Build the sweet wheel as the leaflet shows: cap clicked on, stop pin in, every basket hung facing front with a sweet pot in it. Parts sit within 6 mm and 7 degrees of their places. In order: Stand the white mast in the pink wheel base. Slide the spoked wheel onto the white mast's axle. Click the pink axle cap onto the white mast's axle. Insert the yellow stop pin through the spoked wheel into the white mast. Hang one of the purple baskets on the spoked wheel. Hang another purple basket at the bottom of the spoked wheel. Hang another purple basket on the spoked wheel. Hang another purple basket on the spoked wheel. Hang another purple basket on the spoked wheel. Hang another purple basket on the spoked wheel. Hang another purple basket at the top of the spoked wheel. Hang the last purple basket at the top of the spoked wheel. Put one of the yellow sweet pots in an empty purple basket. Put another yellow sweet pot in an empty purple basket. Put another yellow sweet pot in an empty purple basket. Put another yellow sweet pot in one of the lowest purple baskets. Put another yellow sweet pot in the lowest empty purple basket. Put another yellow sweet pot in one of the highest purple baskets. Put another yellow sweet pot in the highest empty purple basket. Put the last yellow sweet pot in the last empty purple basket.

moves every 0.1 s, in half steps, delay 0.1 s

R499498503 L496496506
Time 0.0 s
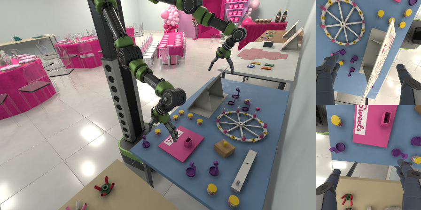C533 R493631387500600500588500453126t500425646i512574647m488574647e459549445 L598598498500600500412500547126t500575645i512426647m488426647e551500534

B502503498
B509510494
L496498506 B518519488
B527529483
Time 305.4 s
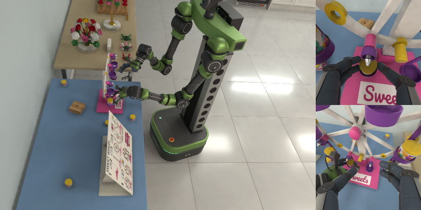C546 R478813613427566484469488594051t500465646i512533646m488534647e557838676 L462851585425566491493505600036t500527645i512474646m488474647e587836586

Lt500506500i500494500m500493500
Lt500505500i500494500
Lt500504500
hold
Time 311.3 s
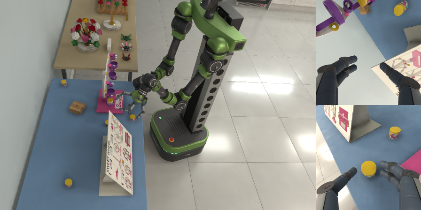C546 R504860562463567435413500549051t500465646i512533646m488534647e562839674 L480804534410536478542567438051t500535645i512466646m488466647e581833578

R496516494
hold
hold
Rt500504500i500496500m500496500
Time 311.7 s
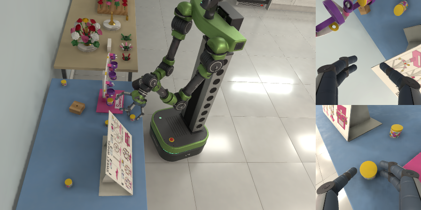C546 R503863561463567435413500549051t500465646i512533646m488534647e561838673 L480804534410537478542567438051t500535645i512466646m488466647e581833578

Rt500511500i500489500m500489500
Rt500506499i500496500m500495500
Rt500502500i500498500
Rt500502500i500499500m500499500
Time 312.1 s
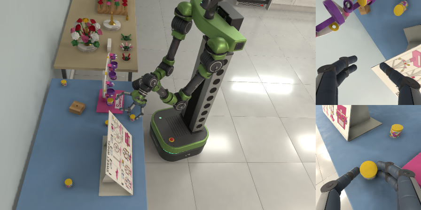C546 R503863561463567435413500549038t500472645i512527646m488527647e561838673 L480804534410536478542567438051t500535645i512466646m488466647e581833578

Rt500511497i500492498m500491498
Rt500503500i500497500m500497500
Rt500503499m500497499
Rt500510497i500492498m500492498
Rt500517494i500487496m500487496
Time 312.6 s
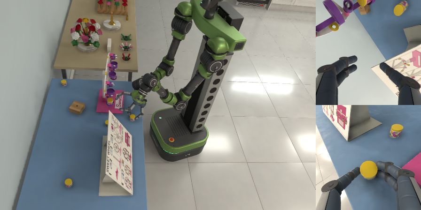C546 R503863561463567435413500549034t500475645i512526646m488526647e561838673 L480804534410536478542567438051t500535645i512466646m488466647e581833578

hold
Ri500487496m500487496
Rt500514496i500487497
Rm500487497
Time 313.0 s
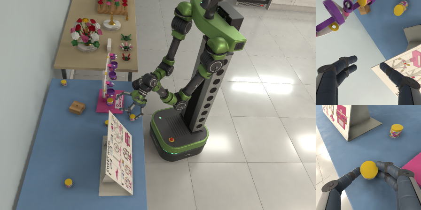C546 R503863561463567435413500549031t500477644i512525646m488525646e561838673 L480804534410537478542567438051t500535645i512466646m488466647e581833578

Rm500488497
Rt500513496i500488497
hold
R500496500t500512496i500489497m500489497 L501500503
R500486500 L500508504497502496500
R501474503502502501500 L498520508493504492500
R495464515502510501500t500512497m500490497 L493542514485510486500
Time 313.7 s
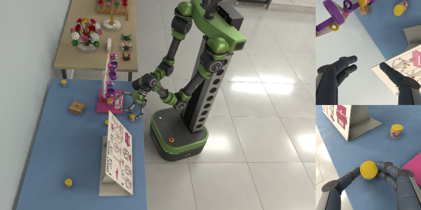C546 R503863561463567435413500549031t500476644i512525646m488524646e561838672 L480804534410537478542566438051t500535645i512466646m488466647e581833578

R487460534503520504500 L489564521478514478500
R475458563504536502500 L485588526470520471500
R462458588505552503500 L483604529464526464500
R451458610506562501500 L480612530459530461500
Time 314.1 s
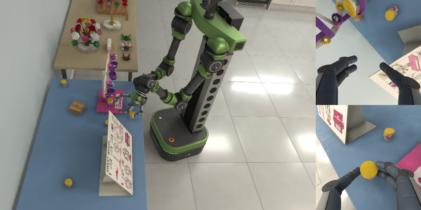C546 R501858565458567440417499556031t500476645i512525646m488524646e563839674 L478813537412543480544556430051t500535645i512466646m488466647e583834580

R447458623507570499500 L481612529455532460500
R447460632505572498500t500511497i500490498m500491498 L481610529455532460500
R451460634505574498500 L480606526455532460500
R455464630506570501500 L478594525457530465500
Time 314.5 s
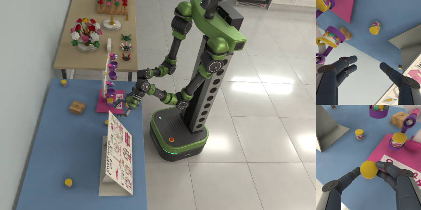C546 R493852583441570459441496580031t500476645i512525646m488524646e568841682 L475831541420557482540529413051t500535645i512466646m488466647e586836584

R461468617508562502500t500510497i500491497 L478582522461528471500
R471476593508548502500 L478564516471520481500
R480482566506534501500 L481546511483512489500
R489490539504520502500 L488528505
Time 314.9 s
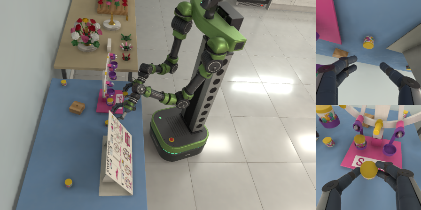C546 R486847601431571483470494595031t500476645i512525646m488524646e571842686 L472844544427566480529504404051t500535645i512466646m488466647e587836586

hold
hold
hold
hold
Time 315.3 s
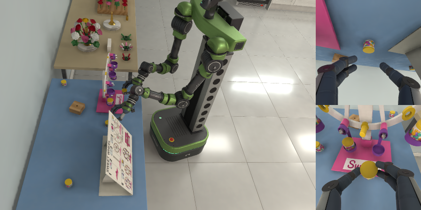C546 R484846606430570490479492597031t500476645i512525646m488524646e572842687 L470848545428567480527500404051t500535645i512466646m488466647e587836586

L496506498500502500500
L490518497
L479536494
L471552492
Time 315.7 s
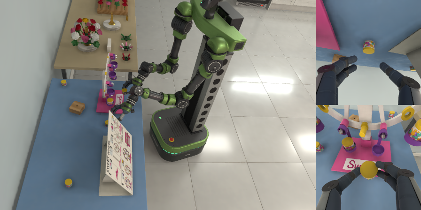C546 R484846606430570491479492597031t500476645i512525646m488524646e572842687 L469850545428567480526500404051t500535645i512466646m488466647e587836586

L469554491
L473550491
L479540494
L484534496
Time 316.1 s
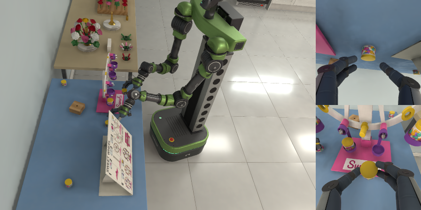C546 R484846606430570491479492597031t500476645i512525646m488524646e572842687 L465858543428567481526500404051t500535645i512466646m488466647e584835585

L486528497
L488522496
L492514498
hold
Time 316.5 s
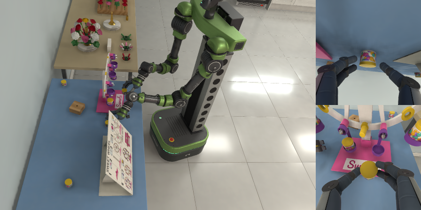C546 R484846606430570491479492597031t500476645i512525646m488524646e572842687 L462862542428567481526500404051t500535645i512466646m488466647e582834585

hold
Lt500496500i500504500m500504500
Lt500489500i500511500m500511500
Lt500494499i500504500m500505499
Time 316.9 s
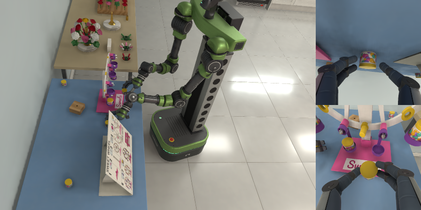C546 R484846606430570491479492597031t500476645i512525646m488524646e572842687 L462863542428567481526500404048t500533645i512468646m488468647e582834585

Lt500498500i500502500m500502500
Lt500499500i500501500m500501500
Lt500490497i500508498m500508498
Lt500498500i500503500m500503500
Lt500498500i500502500m500502500
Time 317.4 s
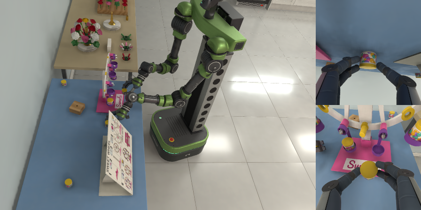C546 R484846606430570491479492597031t500476645i512525646m488524646e572842687 L462863542428567481526500404034t500526645i512474646m488474646e582834585

Lt500491497i500508498m500508498
Lt500482494i500514496m500514496
Lt500482494i500514496m500514496
Li500514496m500514496
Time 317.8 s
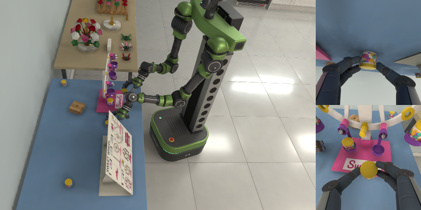C546 R484846606430570491479492597031t500476645i512525646m488524646e572842687 L462863542428567481526500404031t500524644i512475646m488475646e582834585

Lt500485495
Li500513496
Lt500486496i500513497
Lt500487496m500513497
Li500512497
R501498503500502500500 L502496501m500512497
R494500504497506501500 L502488501t500488497i500511497
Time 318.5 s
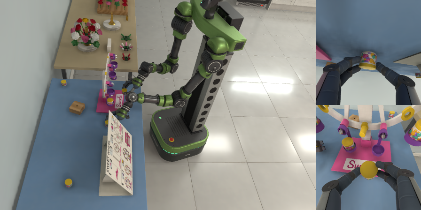C546 R484846606430570491479492597031t500476645i512525646m488524646e572842687 L462863542428567481526500404031t500523644i512475646m488476646e582834585

R483502507495514502500 L504476500
R462506517491528504500 L517462497502502501500t500489497m500511497
R447510525490538506500 L534448495504506500500i500510497
R437510527492540507500 L556430499505508498500m500510497
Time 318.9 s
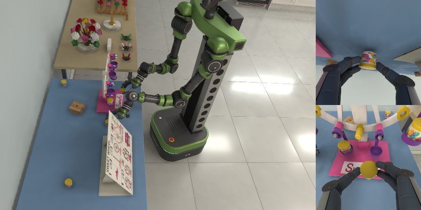C546 R481846608428569495487494599031t500476645i512525646m488524646e572842687 L463860542428567481526501403031t500524644i512476646m488476646e582834585

R437508522494534508500 L570408508508508497500t500489497
R436504517 L574386526506510496500t500490497
R436502512498512504500 L570366544505512498500i500509497
R440500508 L561352557504516497500
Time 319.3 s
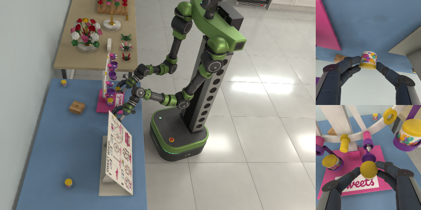C546 R471848611426567505504497600031t500476645i512525646m488524646e569841685 L473846544428568487522504402031t500524644i512476646m488476646e588836585

R450498506 L552346566501520498500
R467498504 L542342573501524498500
L536342576501526498500
L524342581500528500500
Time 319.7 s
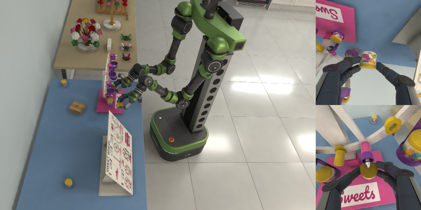C546 R463848612426567506506497600031t500476645i512525646m488524646e565841682 L480823554428569494512504401031t500524644i512476646m488476646e587836586

L513342585499532502500
L500346589501534503500
L490350591500536504500
L480368589500536504500
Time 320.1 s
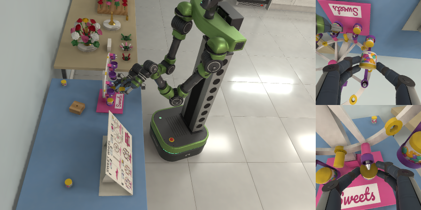C546 R463848612426567506506497600031t500476645i512525646m488524646e565840681 L482800567428569506496504400031t500524644i512476646m488476646e576831586

L475388581499534506500
L477416564502528505500
L481442546502520505500
L488466528501512503500
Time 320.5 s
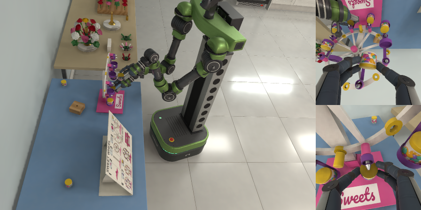C546 R463848612426567506506498600031t500476645i512525646m488524646e565840681 L478783579428567518479504402031t500524644i512476646m488476646e562823588

hold
hold
L501496503502502501500
hold
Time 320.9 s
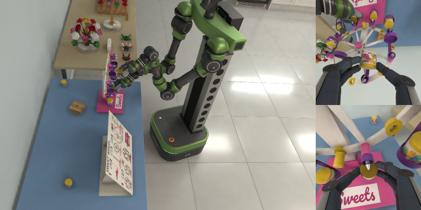C546 R463848612426567506506498600031t500476645i512525646m488524646e565840681 L477780581428566521475504403031t500524644i512476646m488476646e559820588

L502498501
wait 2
R498500499504498502500
R494502499505496503500
R492506498507494504500
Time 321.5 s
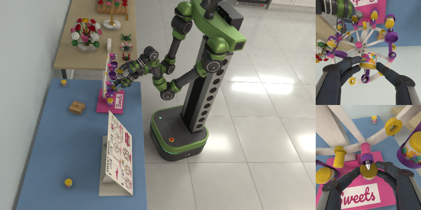C546 R463848612426567506506497600031t500476645i512525646m488524646e565840681 L477780581428566522475505403031t500524644i512476646m488476646e559820588

R492510498
R496512500
R497514501
R499512502
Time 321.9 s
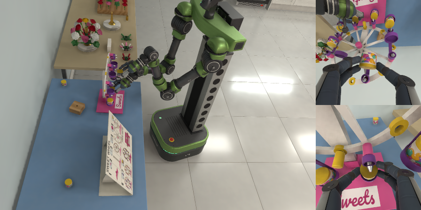C546 R461849612425566506503494600031t500476645i512525646m488524646e564840681 L477780581428566522475505403031t500524644i512476646m488476646e559820588

R500512500
hold
hold
hold
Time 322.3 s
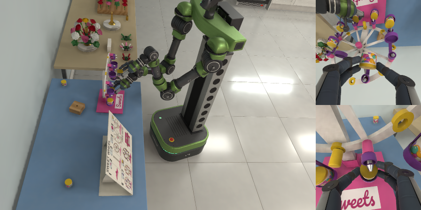C546 R461851612425565506503494600031t500476645i512525646m488524646e564840681 L477780581428566522475505403031t500524644i512476646m488476646e559820588

hold
hold
Rt500505499i500495499m500495499
Rt500499500i500499500m500499500
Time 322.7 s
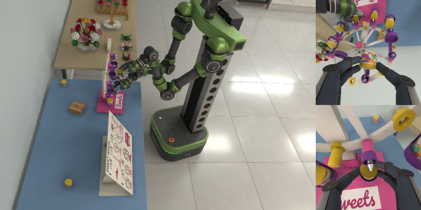C546 R461852612425565506503494600031t500476645i512525646m488524646e565840681 L477780581428566522475505403031t500524644i512476646m488476646e559820588

Rt500499500i500502500m500502500
Rt500498500i500503500m500503500
Rt500497500i500504500m500504500
Rt500493500i500506500m500506500
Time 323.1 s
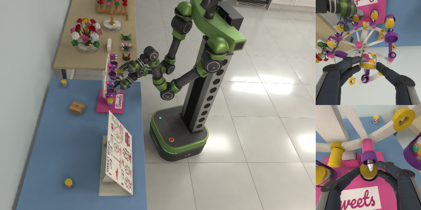C546 R461852612425565506503494600036t500473645i512527646m488527647e565840681 L477780581428566522475505403031t500524644i512476646m488476646e559820588

hold
Rt500495500m500504500
hold
hold
R509498500
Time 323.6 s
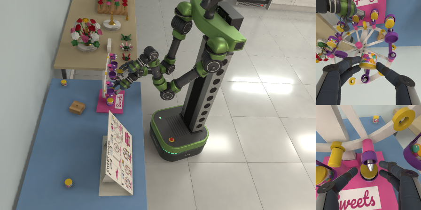C546 R461851612425565506503494600049t500466645i512532646m488532647e565840681 L477780581428566522475505403031t500524644i512476646m488476646e559820588

R522496500
R541492498
R563488496
R573484497503496499500
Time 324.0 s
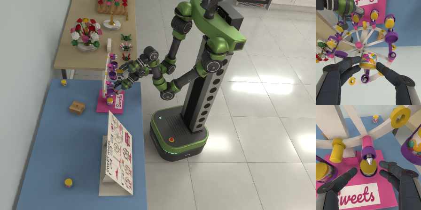C546 R464851612425565506503494600049t500466645i512532646m488533647e566841682 L477780581428566522475505403031t500524644i512476646m488476646e559820588

R574484504509488500500
R567482518521476502500t500499500i500502500m500501500
R560478541535466506500
R552472562547458508500i500501500
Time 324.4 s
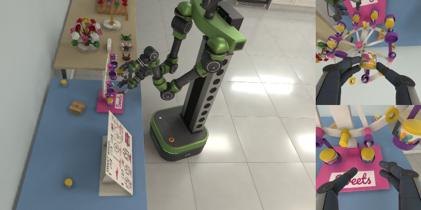C546 R475849613424565505496488599050t500466645i512533646m488533647e571842686 L477780581428566522475505403031t500524644i512476646m488476646e559820588

R542468581556458513500m500501500
R527466594562458515500
R510468601563460516500
R491470603565462517500
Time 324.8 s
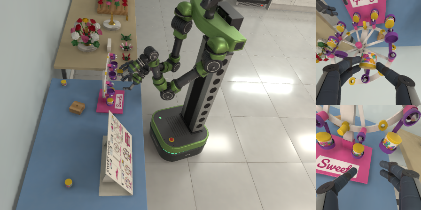C546 R481844625419558505477460589051t500465645i512534646m488534646e576842692 L477780581428566522475505403031t500524644i512476646m488476646e559820588

R475474599567464518500
R458478593567464518500
R444484584565462517500
R431486575565460517500
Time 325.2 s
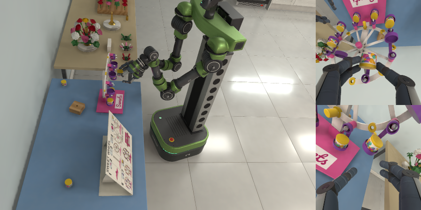C546 R477840640412548506466430563051t500465645i512534646m488534646e579842695 L477780581428566522475505403031t500524644i512476646m488476646e559820588

R420488565563458516500
R412490559563458516500
R406492553562456515500
R402492547562454515500
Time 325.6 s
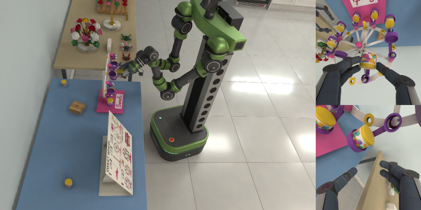C546 R464838650408539500463412529051t500465645i512534646m488534646e576842692 L477780581428566522475505403031t500524644i512476646m488476646e559820588

R401494542560454514500
R401494537561454513500
R402494536561454513500
R403496532562454511500
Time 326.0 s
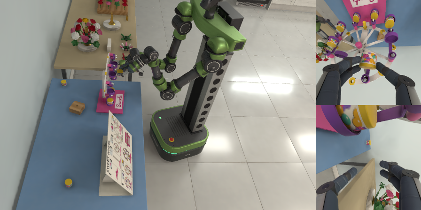C546 R448837656406533489468406491051t500465645i512534646m488534646e568841689 L477780581428566522475505403031t500524644i512476646m488476646e559820588

R404496530562454511500 Li500510497m500511496
R407496529563454509500
R410496528563454509500
R412496528563454507500
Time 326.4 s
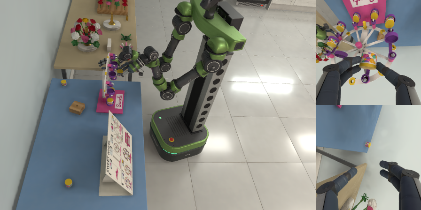C546 R433837660409534476480413454051t500465645i512534646m488534646e557840687 L477780581428566522475505403031t500524644i512476646m488476646e559820588

R414498524563454505500 Lt500488497m500511497
R416498525563454505500 Lm500512497
R419498524563454505500 Li500511498
R419498524563454503500 Li500511497
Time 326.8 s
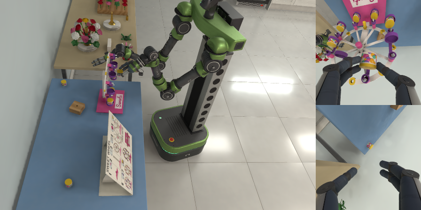C546 R420837664415541466497433426051t500465645i512534646m488534646e546836686 L477780581428566522475505403031t500524645i512476646m488476646e559820588

R421498523563456503500
R421498523563456503500 Li500509497m500511497
R422498521563456503500
R423498524563454500500 Lt500489497m500510497
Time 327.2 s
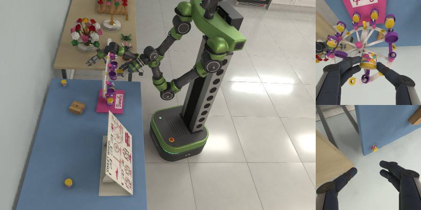C546 R407837667423552462518461410051t500465645i512534646m488534646e535832686 L477780581428566522475505403031t500524645i512476646m488476646e559820588

R424498522563454500500
R434498520556460499500 Li500508498
R447498516545468500500
R465498512531478500500 Lm500509497
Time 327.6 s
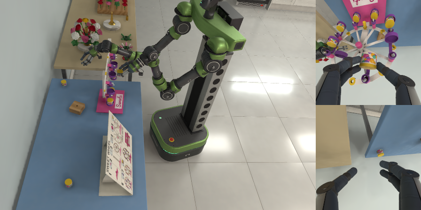C546 R396838670432564463540490409051t500465645i512534646m488534646e524825686 L477780581428566522475505403031t500524645i512476646m488476646e559820588

R481496506
hold
hold
hold
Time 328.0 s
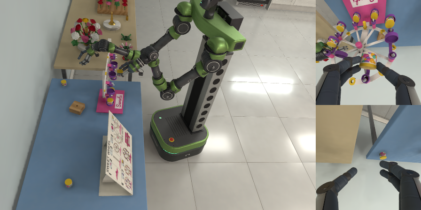C546 R392838672435567465547499412051t500465645i512534646m488534646e520822686 L477780581428566522475505403031t500524645i512476646m488476646e559820588

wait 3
R504498497
hold
hold
L497498501498500499500
L492498503
L484498505499500497500
L479498505499500497500
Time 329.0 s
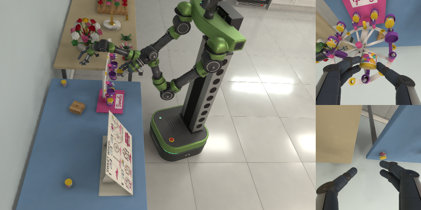C546 R393838671435567465547500412051t500465645i512534646m488534646e520822686 L476780582428566521475504403031t500524645i512476646m488476646e558820588

L477498506500502496500
L477498506
L477498506499502497500
L479498507
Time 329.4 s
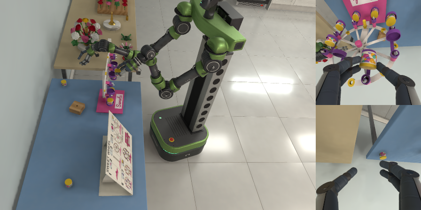C546 R392838671435567465547500412051t500465645i512534646m488534646e520822686 L472780583430568522474504403031t500524645i512476646m488476646e556818589

L477498506
L477500506501500498500
L477502506
L479504505
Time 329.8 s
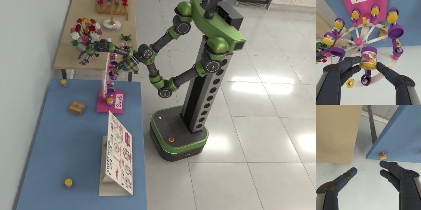C546 R392838671435567465547500412051t500465645i512534646m488534646e520822686 L468780584430569522474504404031t500524645i512476646m488476646e554816590

L482506504500500500500
L487510503
L493512501
L497516501
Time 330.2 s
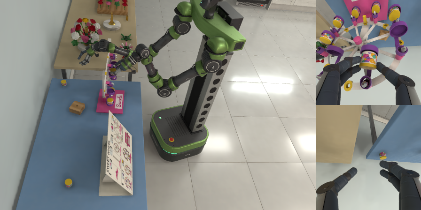C546 R392838671435567465547500412051t500465645i512534646m488534646e520822686 L465781585431569522474505404031t500524645i512476646m488476646e553815590

L500516500
L502514501
L503510499
hold
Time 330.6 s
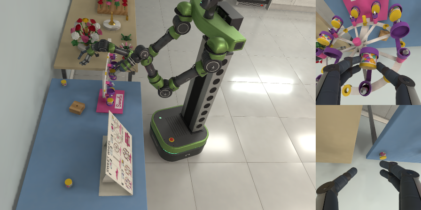C546 R392838671435567465547500412051t500465645i512534646m488534646e520822686 L464784585431569522474505404031t500524645i512476646m488476646e555817590

hold
Li500509497
hold
hold
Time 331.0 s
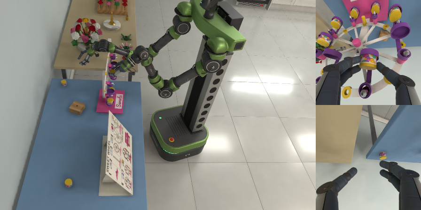C546 R393838671435567465547500412051t500465645i512534646m488534646e520822686 L464785585431569522474505404031t500524645i512476646m488476646e555817590

hold
hold
L504500497
hold
hold
